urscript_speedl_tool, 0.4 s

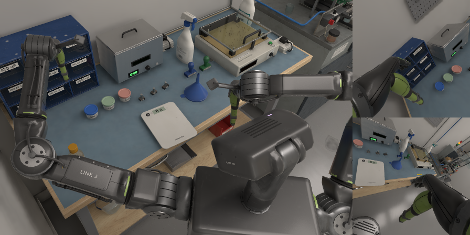R 213 687 637, 0 100 0, 10 0 99, 96, tips 15 -12 123, 21 106 124, 4 106 125, -13 107 122, -28 104 102. L -353 662 786, 4 98 20, 37 17 -91, 96, tips 15 12 123, 21 -106 124, 4 -106 125, -13 -107 122, -28 -104 102. Camera 1004, 4 76 65, 100 -5 0

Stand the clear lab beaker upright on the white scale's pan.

speedl(in_tool([0.000, -0.002, 0.000, 0.00, 0.00, 0.00]), a=5) # right
rq_move(0) # right
set_thumb([0.000, 0.000, 0.000]) # right
set_index([0.000, 0.000, 0.000]) # right
set_middle([0.000, 0.000, 0.000]) # right
set_ring([0.000, 0.000, 0.000]) # right
set_little([0.000, 0.000, 0.000]) # right
speedl(in_tool([-0.116, 0.018, 0.108, 0.11, 0.04, -0.26]), a=5) # left
rq_move(0) # left
set_thumb([0.000, 0.000, 0.000]) # left
set_index([0.000, 0.000, 0.000]) # left
set_middle([0.000, 0.000, 0.000]) # left
set_ring([0.000, 0.000, 0.000]) # left
set_little([0.000, 0.000, 0.000]) # left
